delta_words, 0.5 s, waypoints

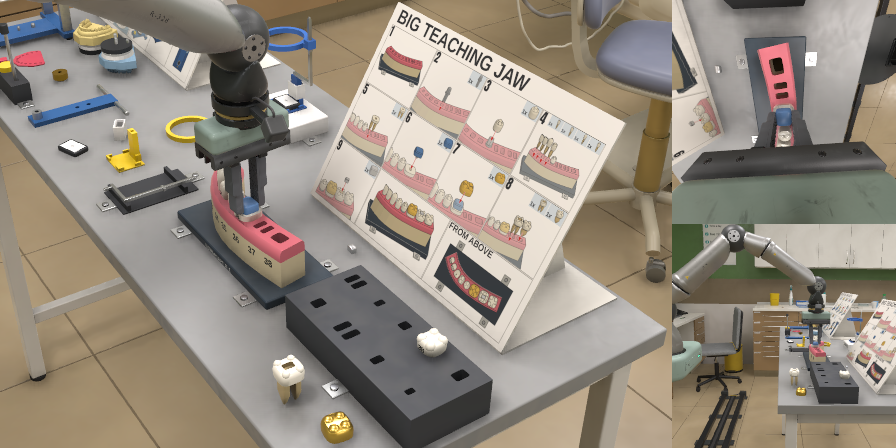R -118 714 1111, 0 100 1, -80 1 -60, 21. Camera 809, 0 56 83, 100 0 0

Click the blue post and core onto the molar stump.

R up 4 tipaway 0 close 11
